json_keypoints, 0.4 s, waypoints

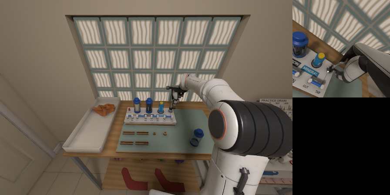R 728 79 175, 1 0 -100, 99 17 1, 19, tips 21 38 176, 22 95 178, 9 62 105, -14 57 93, -30 56 84. Base. Camera 28 173 697, 80 16 -58, 19 -98 0
{"arm": {"points": [726.8, 78.6, 295.2, 709.0, 75.2, 175.0, 747.6, 81.8, 175.5], "thumb": [21.1, 37.8, 176.4], "index": [21.7, 94.7, 177.7], "middle": [9.3, 61.9, 105.1], "ring": [-13.9, 57.2, 93.5], "little": [-30.2, 55.9, 83.9]}, "base": [0.0, 0.0, 0.000]}

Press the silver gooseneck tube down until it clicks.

{"arm": {"points": [724.9, 77.1, 276.7, 705.3, 73.3, 156.6, 745.3, 80.1, 156.7], "thumb": [21.3, 36.9, 176.4], "index": [21.5, 95.7, 177.5], "middle": [9.2, 61.7, 105.0], "little": [-29.8, 55.9, 84.2]}, "base": [0.0, -0.1, 0.000]}
